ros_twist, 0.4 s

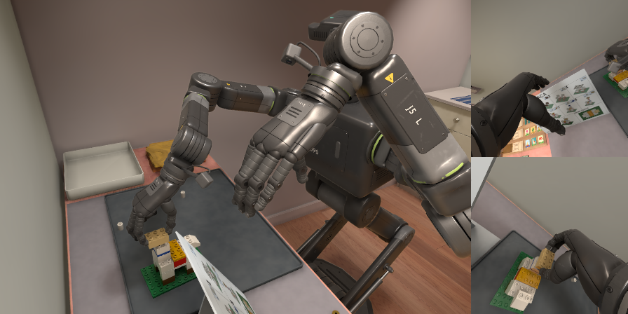R 635 0 152, 0 0 -100, 100 -1 0, 42, tips 15 18 124, 24 75 125, 6 75 125, -10 43 56, -22 42 51. L 525 259 397, 0 0 -100, -100 0 0, 96, tips 15 12 123, 21 -106 124, 4 -106 125, -13 -107 122, -28 -104 102. Base. Camera 782 545 656, -48 -73 -48, -84 54 2

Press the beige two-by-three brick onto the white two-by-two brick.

right_twist: {linear: {x: -0.002, y: 0.000, z: -0.006}, angular: {x: 0.02, y: 0.00, z: 0.02}}
right_gripper: {position: 0.027}
right_thumb: {thumb_x: 0.000, thumb_y: 0.000, thumb_z: 0.000}
right_index: {index_x: 0.000, index_y: 0.000, index_z: 0.000}
right_middle: {middle_x: 0.000, middle_y: 0.000, middle_z: 0.000}
right_ring: {ring_x: 0.000, ring_y: 0.000, ring_z: 0.000}
right_little: {little_x: 0.000, little_y: 0.000, little_z: 0.000}
left_twist: {linear: {x: 0.000, y: 0.000, z: 0.000}, angular: {x: 0.00, y: 0.00, z: 0.00}}
left_gripper: {position: 0.096}
left_thumb: {thumb_x: 0.000, thumb_y: 0.000, thumb_z: 0.000}
left_index: {index_x: 0.000, index_y: 0.000, index_z: 0.000}
left_middle: {middle_x: 0.000, middle_y: 0.000, middle_z: 0.000}
left_ring: {ring_x: 0.000, ring_y: 0.000, ring_z: 0.000}
left_little: {little_x: 0.000, little_y: 0.000, little_z: 0.000}
cmd_vel: {linear: {x: 0.000, y: 0.000}, angular: {z: 0.000}}
